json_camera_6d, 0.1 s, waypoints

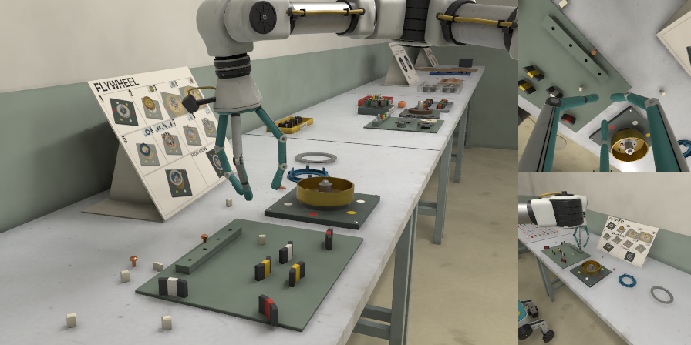R -15 30 943, 13 94 31, 14 -33 93, 45, tips 0 -20 199, 17 10 200, -40 23 200. Base. Camera 356, 0 -96 -26
{"arm": {"position": [-0.015, 0.030, 0.943], "rotation": [-0.982, 0.076, 0.175, 0.141, -0.326, 0.935], "gripper": 0.045, "thumb": [0.000, -0.020, 0.199], "index": [0.017, 0.010, 0.200], "middle": [-0.040, 0.023, 0.200]}, "base": [0.000, 0.000, 0.000]}

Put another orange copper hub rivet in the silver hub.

{"arm": {"position": [-0.041, 0.038, 0.925], "rotation": [-0.932, 0.025, 0.361, 0.335, -0.317, 0.887], "gripper": 0.045, "thumb": [0.000, -0.018, 0.200], "index": [0.017, 0.010, 0.200], "middle": [-0.040, 0.023, 0.200]}, "base": [0.000, 0.000, 0.000]}
